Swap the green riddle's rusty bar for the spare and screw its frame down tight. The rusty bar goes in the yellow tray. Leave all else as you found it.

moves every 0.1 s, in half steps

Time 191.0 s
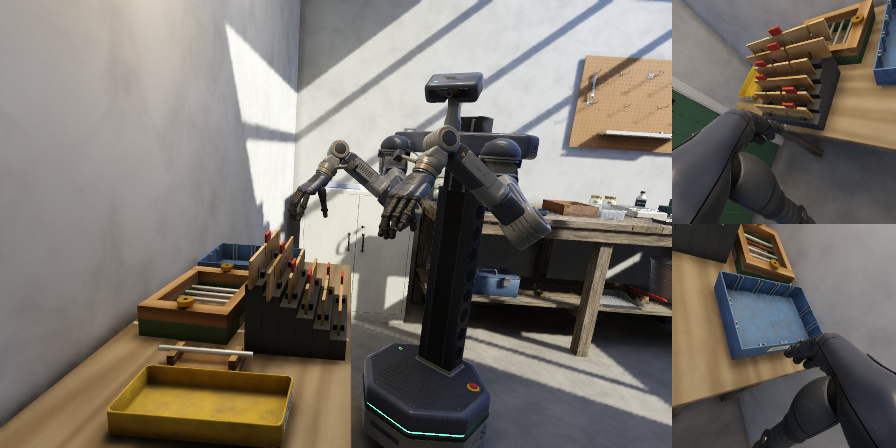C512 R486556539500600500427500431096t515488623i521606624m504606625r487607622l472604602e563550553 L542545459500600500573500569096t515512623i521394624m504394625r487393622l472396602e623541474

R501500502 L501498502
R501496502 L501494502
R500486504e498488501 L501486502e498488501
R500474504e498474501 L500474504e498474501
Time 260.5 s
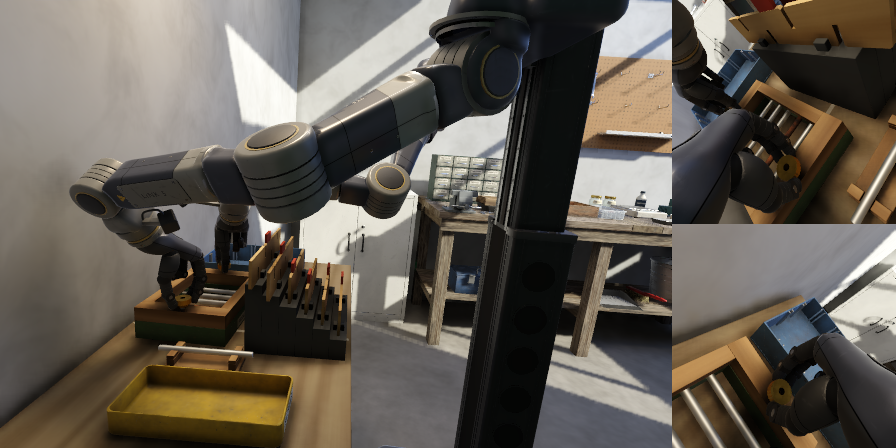C512 R440572455500600499461501592022t515528624i524565626m506565625r490541565l479539559e529521439 L436572405500600500455500411023t515472624i524435625m507434625r490460565l478461559e488507354

R504500500500432500500m500496498 L502498499500432500500t501485496i499507498m499507498
R505498502500412500500r500500497l501500497e560544518 L504498500500410500500t501487497m500506498r500500497l501499497
R504498503500402500500t500510497i499493498m500495498r500500497 L503498501498402501500i498509498m500507498r500500497
R504498503498402501500t500511497i499492498m500494498l500500498 L503500501498404501500t502488497r500500497l500500498e572530455
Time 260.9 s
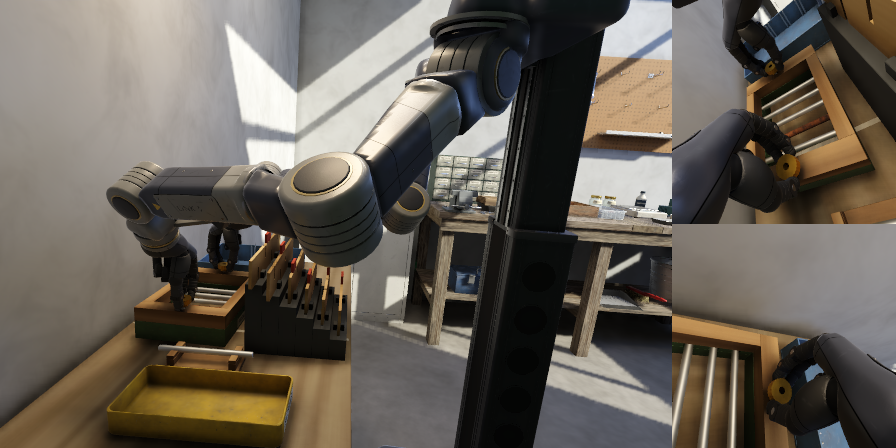C512 R440572455501600500412501547022t516529624i524565626m506565625r490540561l479540555e541530443 L436572405500600499520499402021t514471624i524435626m506434625r490460561l479460555e502515342

R502498504498406501500t500513496i498491497m500493497r500500497l500500498 L503500501501408502500m500507497r500500497l500500498
R501498502501410502500l500500498 L503500501500410500500
R501498502501414502500r500501497l500501498 L504500503500412500500t503487496r500499497l500499498
R502498504498412501500m500494498l500501498 L504498503500412500500
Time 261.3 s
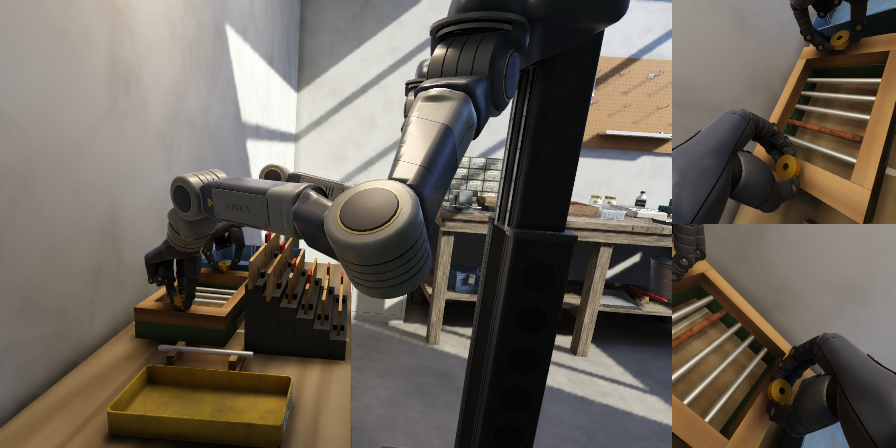C512 R440572455500600501402500482021t516528624i524565625m506565625r490541558l479540553e541536452 L436572405500600500577500436021t514471624i524435626m506435625r491460558l479459553e514521338

R504498503497408499500t499514496i499492498r500501498e449500528 L501498502500410500500
R504498503497406499500 L501498502498406501500r499499499l500499498
R501498502497402499500r500501499l500501499 L501498502498400501500
R501498502498398501500 L501498502498396501500e478534575
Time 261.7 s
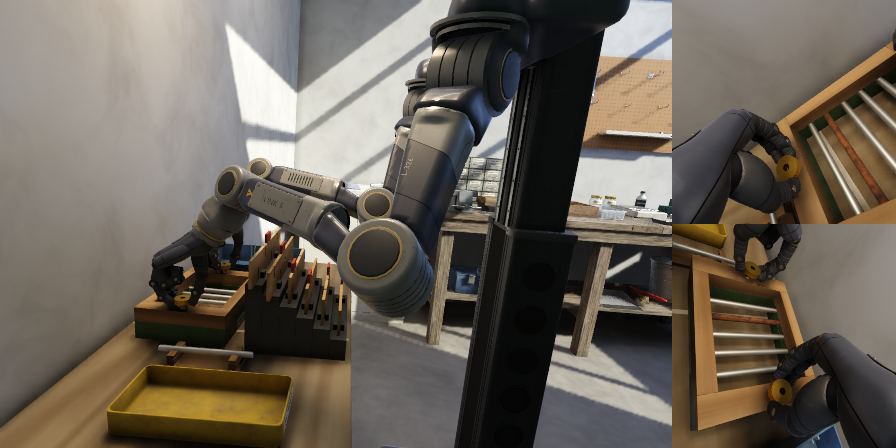C512 R440572455501600500439501421021t515529624i524565625m507565625r490542557l478541551e528535459 L436572405500600501600500504021t514472624i524436626m506435625r490459557l478458551e519533349

R501498502498396501500 L503498501498396501500t503486496m500506498r500498499
R501498502500396500500r499501499e406448535 L503498501497396499500e440500575
R501496502500396500500 L501500502499394498500
R501496502498398501500 L501498502499396498500
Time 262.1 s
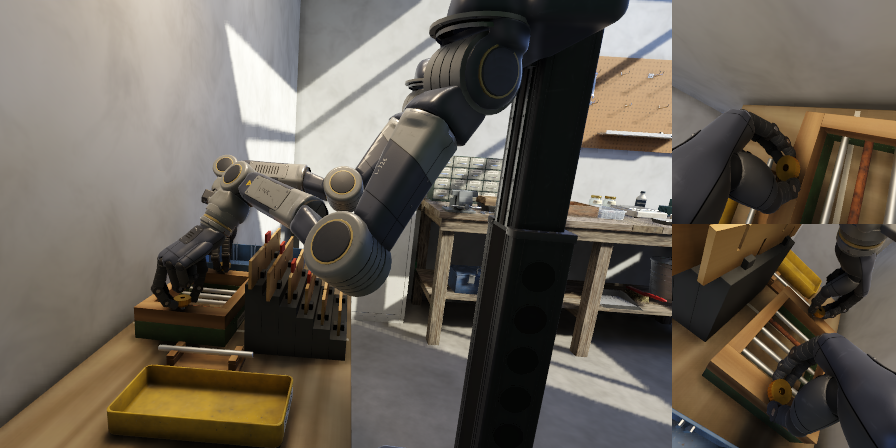C512 R440572455501600500514500401021t515528624i524565625m507565625r490543556l478542551e509525467 L436572405499600501568500574021t514472624i524436626m506435625r490457556l478458551e509534365

R501498502498408501500 L503498501497406499500e437474572
R503498501500424500500 L504498503497420499500
R503498501501456502500 L505498502499454498500
L505498502t505486496
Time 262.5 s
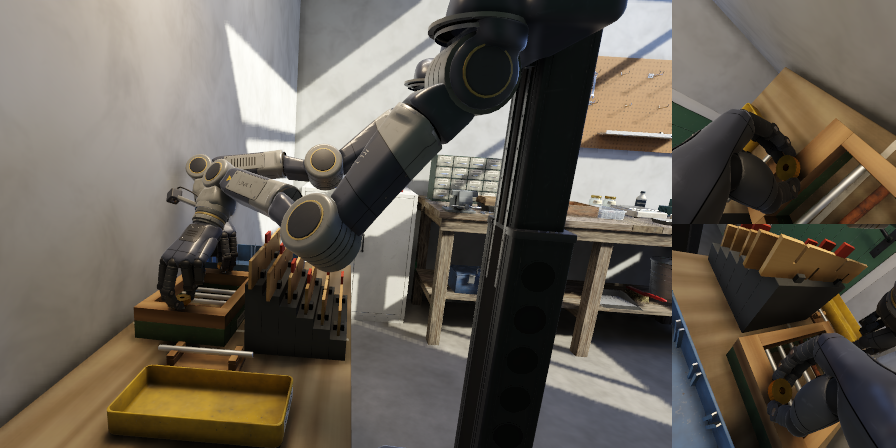C512 R440572455500600500556500417021t515529624i524565626m507565625r490543556l478542551e496512474 L436572406499600500528500596021t514472624i524436626m506435625r490457556l478458551e499530377

R504496500500498500500 L504498500499498498500
hold
Rt501511497i499493498m499495498
Rt501509498i499494498
hold
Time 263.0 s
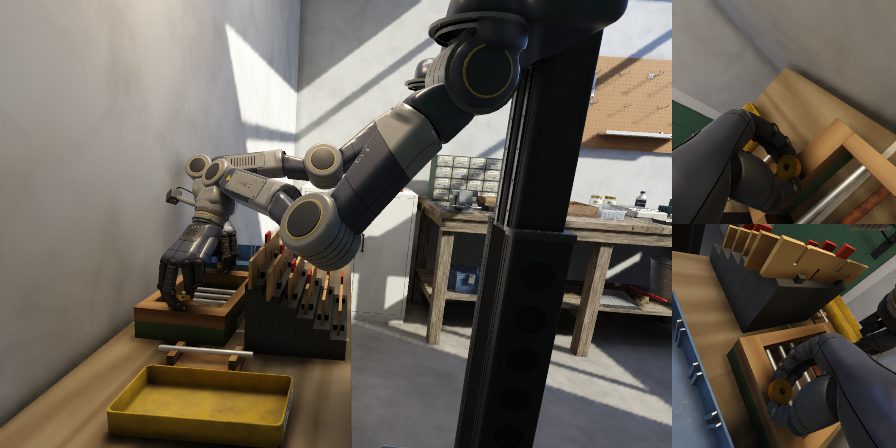C512 R440572455500600500556500417021t515529624i524565625m506565625r490543556l478542551e496512474 L436571405500600500528500596021t516472624i524436626m506435625r490457556l478458551e499530377

R506496499
R506494499m501496499 L504496500
hold
Lt501486496m500505498
hold
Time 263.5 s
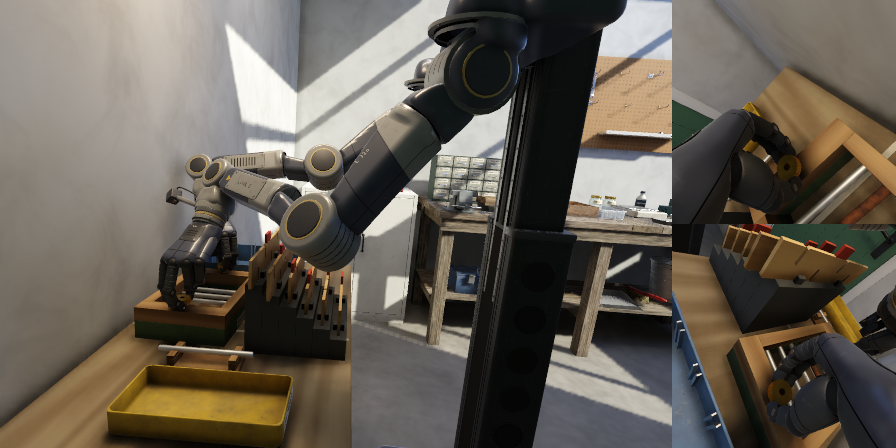C512 R440572455501600500556500417022t515528624i524564625m506565625r490543556l478542551e497513474 L436571405500600500528500596021t517472624i524435626m506436625r490457556l478458551e499530377

hold
Rt500506499i499497500m500498499 Lt501492498i499505498m500503499
R504496500500506500500t500501500i500499500m500499500 L503498501500506500500t500499500i500501500m500501500
R504496500500536500500t500499500i500501500m500501500 L502498499500536500500t500501500i500499500m500499500
R504496500501568502500t500498500i500503500m500503500 L502496499500568500500t500503500i500498500m500497500
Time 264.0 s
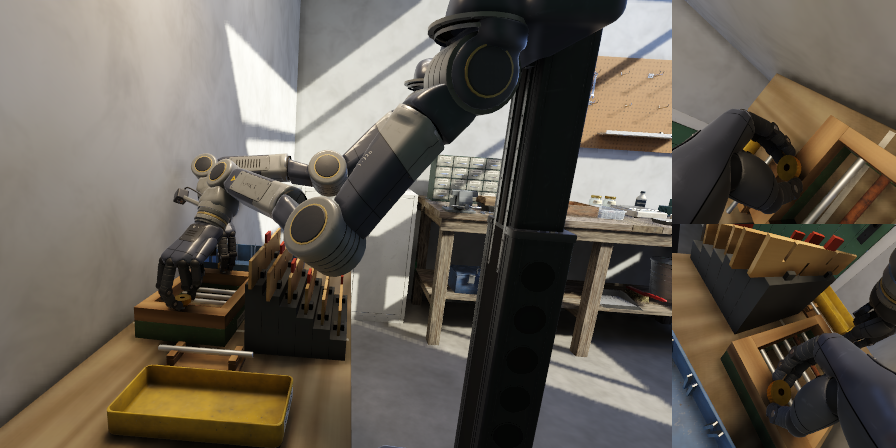C512 R440571455500600500540500408025t514526625i524566626m507566626r490543556l478542551e499516472 L436571405500600500545500589025t517474624i524434626m506434625r490457556l478458551e501531375

R504498500501590502500t500497500i500504500m500504500e567564460 L504498500500588500500t500503500i500496500m500496500e548518433
R504500500500600500500t501497500i500504500m500504500 L504500500500600500500t500503500i500496500m500496500
R503500501500604500500 L502500499502604499500t500502500i500495500r500501502l500501501e560510425
R503498501500604500500r500500503l500499504 L502498499500604500500t499501500i500498500r500502504l500502504
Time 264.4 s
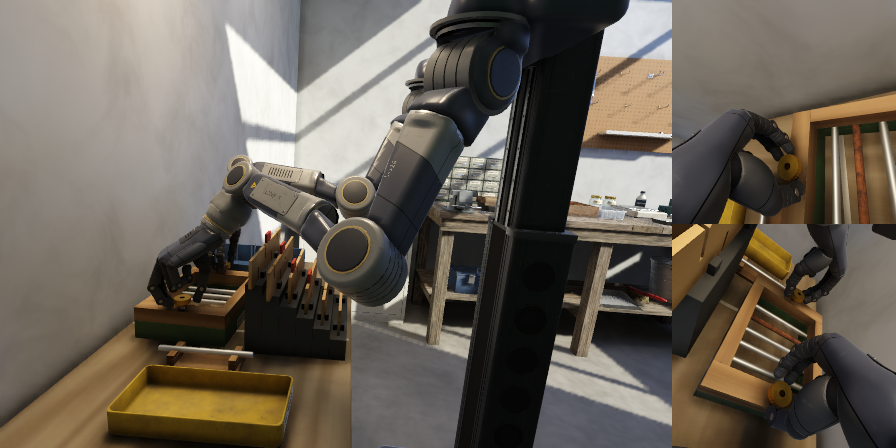C512 R440571455500600500466500406032t515523625i524570626m507571626r490543556l478542551e516530463 L436571405500600500594500534033t516477624i524429626m506430625r490458557l478459551e513535359

R503498501500602500500i500501500r500499504l500499503e586538466 L503498501500604500500r500501503l500501503e545488430
R503498501500602500500r500498507l501498506 L503498501500602500500r500501506l501501505
R501500502500600500500r500499504l500500503 L502498499502598499500e502454428
R501500502500596500500r500501503l500500503e562510473 L502500499502596499500r500501505l500500503
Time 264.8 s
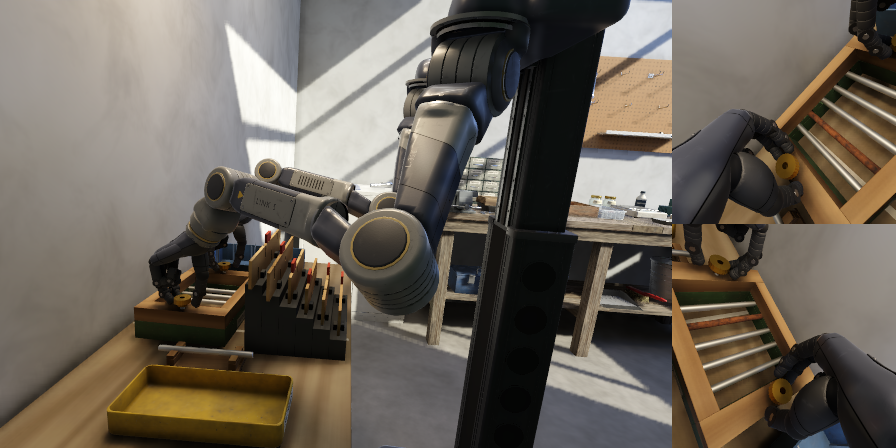C512 R441571455500600500410500456033t515523625i524571626m507571626r490541563l478540557e535537457 L437571405500600499591499459033t516477624i524429626m506430625r490459563l479460557e519529344

R502498499500592500500r500500502 L499500498502592499500r500500502l500500502
R502498499500588500500r500500502l501500502 L499498498502588499500r500500502
R502498499500586500500 L498496501502586499500
R502500499502588499500r500499501 L498496501500588500500l501500501
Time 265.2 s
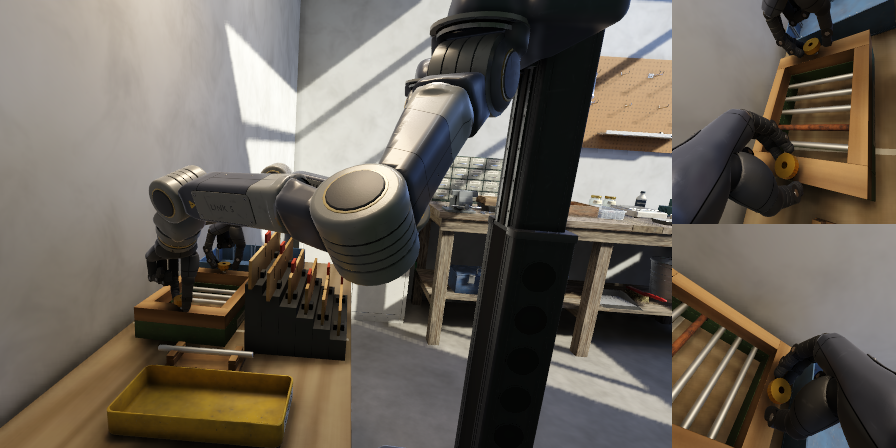C512 R441571455500600499402500522033t515523625i524571626m507571626r490541565l478540559e543535450 L436572405500600499546499411033t516477624i524429626m506429625r490460566l478460558e511517337

R502500499502592499500r500499501l500499501 L499496503500592500500
R502500499499596498500 L499496503502598499500
R502498499499600498500r500500501e448442456 L502498504503600501500
R500498500502594499500l501500500 L502498504503594501500
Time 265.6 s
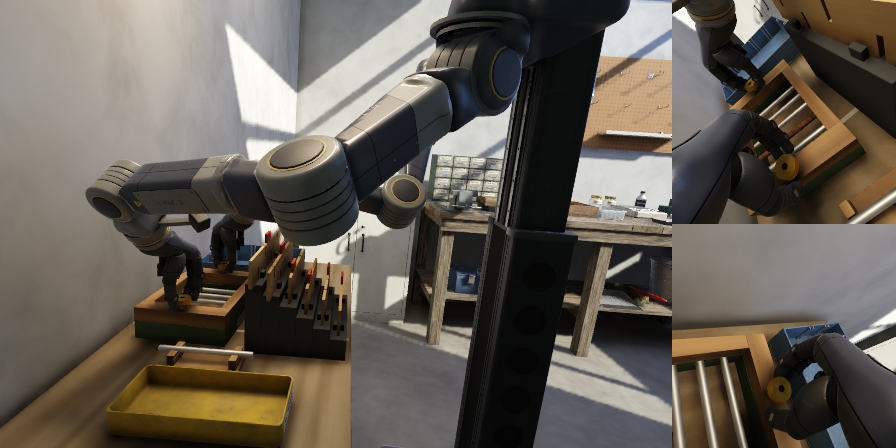C512 R441571455500600499442501581033t515523625i524571626m507571626r490540566l478539559e538526440 L436572405500600500475500403033t516477624i524429626m506429625r490459566l479460559e496511346

R500496500502580499500 L502496504500578500500
R502496504502546499500 L502496504500544500500
L503498501500514500500
R504496500500502500500
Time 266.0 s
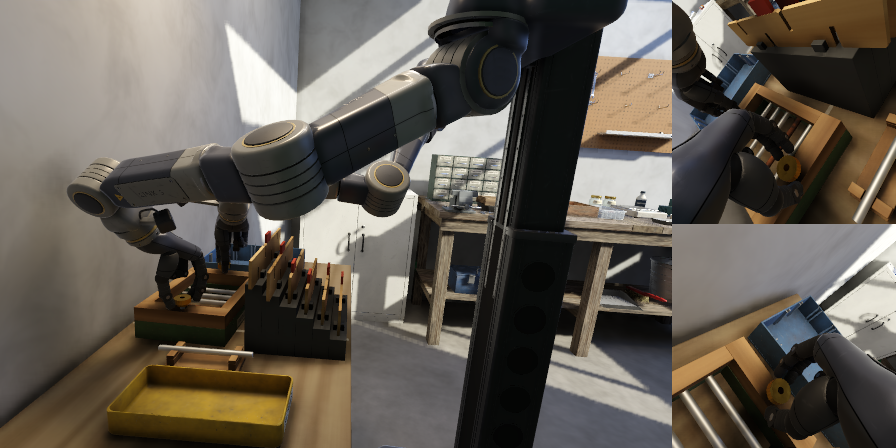C512 R440571455500600500467500594033t515523625i524571626m507571626r490540566l479539559e529520438 L436571405501600500449501414033t516477624i524429626m506429625r490459566l479460559e488507355

L504498500498500501500
hold
hold
R502500504
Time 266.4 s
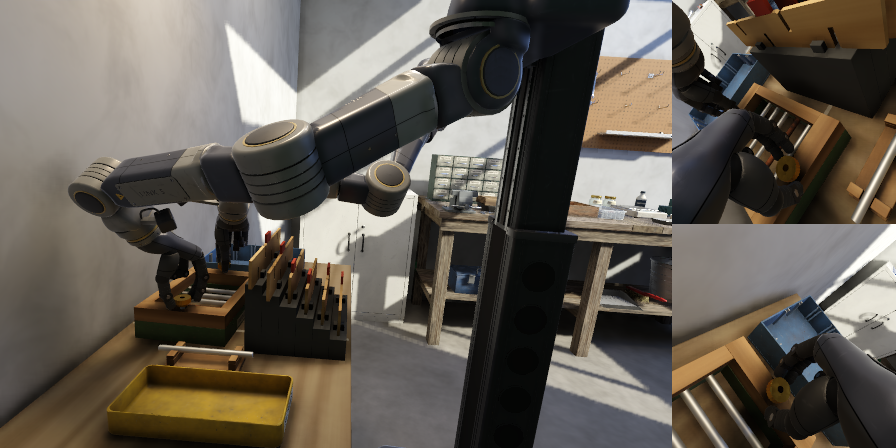C512 R440571455500600500467500595033t515523625i524571626m507571626r490540566l479539559e529519438 L436571405500600500448500414033t516477624i524429626m506429625r490459566l479460559e488507355

R502502504
R502504504 L501498502
hold
hold
R501498502
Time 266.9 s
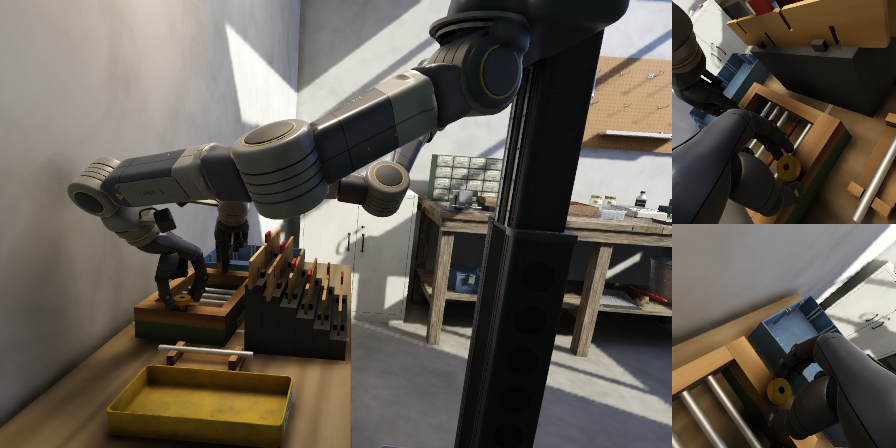C512 R440572455500600500467500595033t515523625i524571626m507571626r490540566l479539559e528520439 L436571405500600500449500414033t516477624i524429626m506429625r490459566l479460559e487507355

hold
Rt500506500i500494500m500494500 Lt499495500i500507499m500505500
hold
R503498501498498501500t500506500i500494500m500494500 L503500501i499506500m500505500
